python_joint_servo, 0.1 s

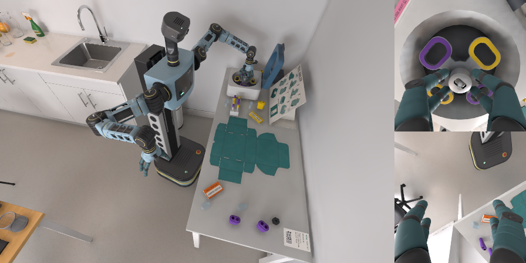R joints 99 128 -81 133 -83 106 115, 218 -470 272, 0 0 -100, 34 94 0, 112, tips 19 -66 131, 19 66 131, -19 66 131, -19 -66 131. L joints 43 101 -65 91 -81 68 -41, 335 584 121, 0 0 -100, 86 -52 1, 37, tips 19 27 130, 19 -27 131, -19 -27 131, -19 27 131. Torso joints 715. Base. Camera 613 -764 1094, -30 54 -79, 88 47 -1
right.servo_j([1.732, 2.237, -1.406, 2.318, -1.445, 1.848, 2.011])
right.gripper.move(0.112)
right.move_thumb(0.019, -0.066, 0.131)
right.move_index(0.019, 0.066, 0.131)
right.move_middle(-0.019, 0.066, 0.131)
right.move_ring(-0.019, -0.066, 0.131)
left.servo_j([0.742, 1.770, -1.141, 1.596, -1.418, 1.179, -0.713])
left.gripper.move(0.037)
left.move_thumb(0.019, 0.027, 0.130)
left.move_index(0.019, -0.027, 0.131)
left.move_middle(-0.019, -0.027, 0.131)
left.move_ring(-0.019, 0.027, 0.131)
torso.move(0.715)
base.move(0.000, 0.000, 0.000)

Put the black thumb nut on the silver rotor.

left.servo_j([0.768, 1.811, -1.083, 1.633, -1.405, 1.261, -0.701])
left.gripper.move(0.038)
left.move_middle(-0.019, -0.028, 0.131)
